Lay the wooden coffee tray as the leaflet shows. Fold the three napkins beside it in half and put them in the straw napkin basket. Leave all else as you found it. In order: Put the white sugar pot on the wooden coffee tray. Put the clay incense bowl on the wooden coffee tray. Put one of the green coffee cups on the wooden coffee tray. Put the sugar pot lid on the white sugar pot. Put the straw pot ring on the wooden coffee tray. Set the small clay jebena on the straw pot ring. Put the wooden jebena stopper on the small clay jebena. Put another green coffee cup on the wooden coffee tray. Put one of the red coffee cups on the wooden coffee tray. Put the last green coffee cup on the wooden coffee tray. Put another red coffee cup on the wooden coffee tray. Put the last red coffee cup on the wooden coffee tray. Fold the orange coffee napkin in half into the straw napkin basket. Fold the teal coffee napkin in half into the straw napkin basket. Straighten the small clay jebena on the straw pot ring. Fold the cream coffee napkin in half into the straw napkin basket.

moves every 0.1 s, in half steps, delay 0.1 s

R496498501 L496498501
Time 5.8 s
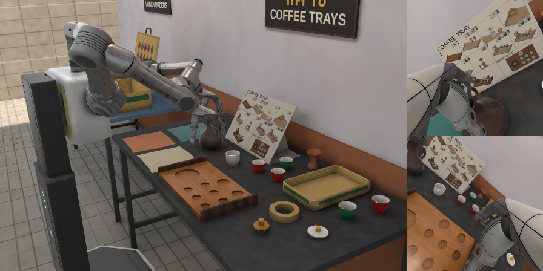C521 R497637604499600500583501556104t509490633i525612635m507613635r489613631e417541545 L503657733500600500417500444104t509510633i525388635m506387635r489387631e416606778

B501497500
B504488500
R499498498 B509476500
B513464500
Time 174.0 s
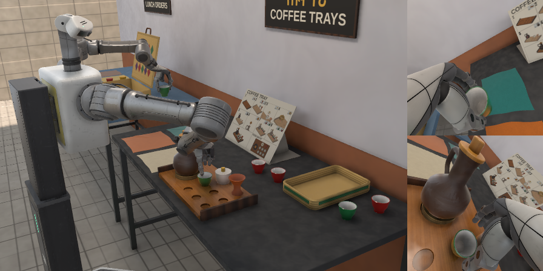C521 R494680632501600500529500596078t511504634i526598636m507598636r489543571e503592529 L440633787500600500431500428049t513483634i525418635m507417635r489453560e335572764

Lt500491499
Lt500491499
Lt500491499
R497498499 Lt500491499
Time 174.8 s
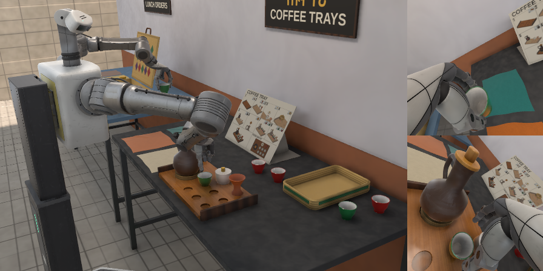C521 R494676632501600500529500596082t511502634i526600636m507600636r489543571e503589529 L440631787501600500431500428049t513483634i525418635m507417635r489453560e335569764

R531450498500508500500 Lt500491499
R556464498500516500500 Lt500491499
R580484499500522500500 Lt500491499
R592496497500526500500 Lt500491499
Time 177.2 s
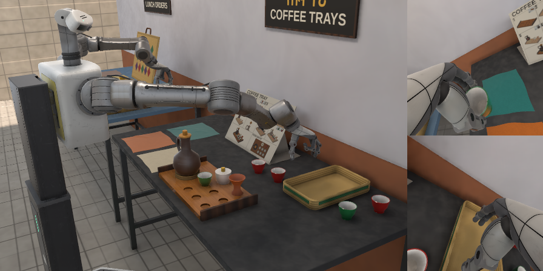C521 R597671632499600500597501526085t510501634i526601636m507602636r489543571e513587564 L440631787500600500431501428049t513484634i526419635m507417635r489453560e335569764

hold
hold
hold
hold
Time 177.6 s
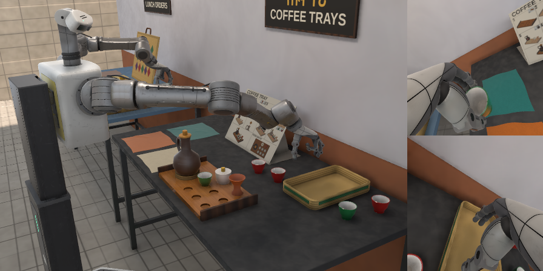C521 R599671632500600500597500525085t510501634i526601636m507602636r489543571e513589566 L440631787501600500431501428049t513484634i526419635m507417635r489453560e335569764

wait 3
B500498500
B501491500
B503480500
B504469500
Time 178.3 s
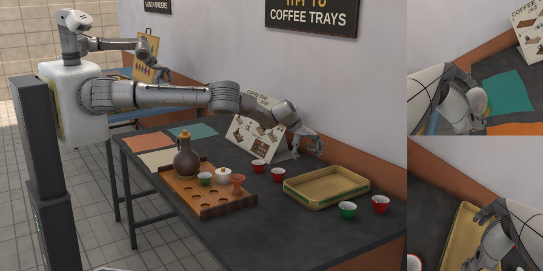C521 R599671631500600499597500525085t510501634i526601636m507602636r489543571e514589565 L440631786501600500431500428049t513484634i526419635m507417635r489453560e336569763

B506458500
B507448500
B508441500
B508437500
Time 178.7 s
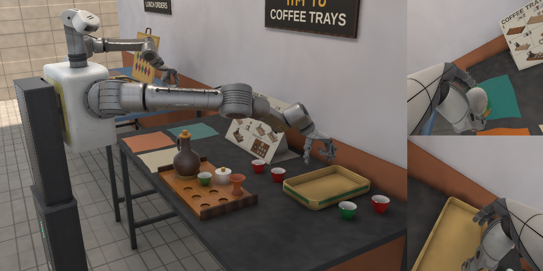C521 R611671618500600499597500525085t510501634i526601636m507602636r489543571e526589552 L452631773501600500431500428049t513484634i526419635m507417635r489453560e347569750

B509434500
B509433501
B509434500
B509439500
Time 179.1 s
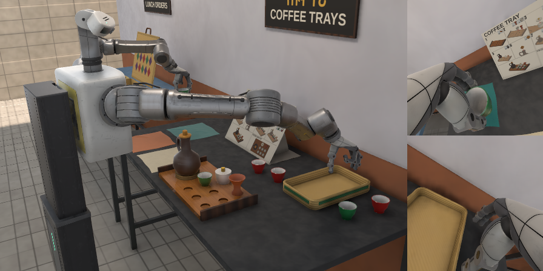C521 R629671597500600499597500525085t510501634i526601636m507602636r489543571e544589532 L470631753501600500431501428049t513484634i526419635m507417635r489453560e365569729

B508445500
B506453500
B505463500
B503474500
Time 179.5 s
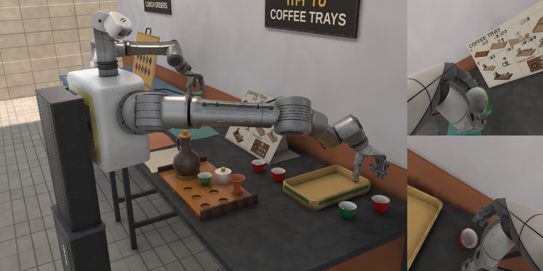C521 R646672579499600500597501525085t510501634i526601636m507602636r489543571e560589514 L487631734500600500431500428049t513484634i526419635m507417635r489453560e381569712

B502486500
hold
hold
hold
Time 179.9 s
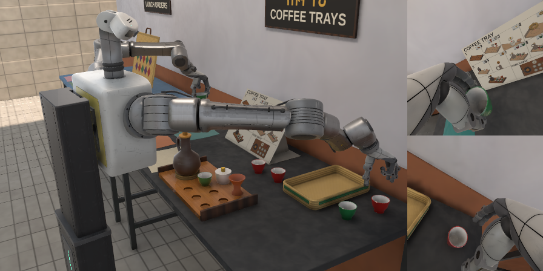C521 R650671574500600500597500525085t510501634i526601636m507602636r489543571e565589508 L491631729500600501431501428049t513484634i526419635m507417635r489453560e385569706

hold
hold
hold
hold
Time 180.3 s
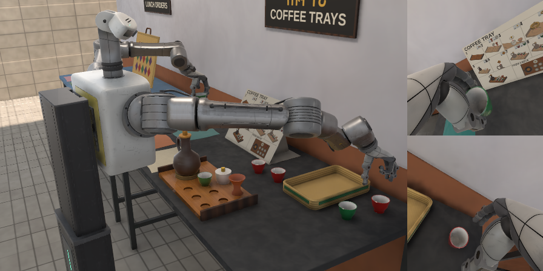C521 R650671574500600499597500525085t510501634i526601636m507602636r489543571e564589509 L490631730501600500431500428049t513484634i526419635m507417635r489453560e385569706

hold
hold
R501506502
R507516502
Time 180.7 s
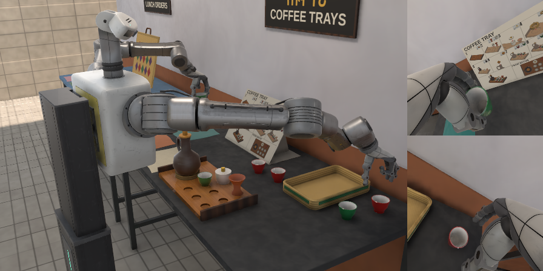C521 R650671574500600499597500525085t510501634i526601636m507602636r489543571e564589509 L491631729501600500431500428049t513484634i526419635m507417635r489453560e385569706

R513528506
R516538509
R516546511
R518548511
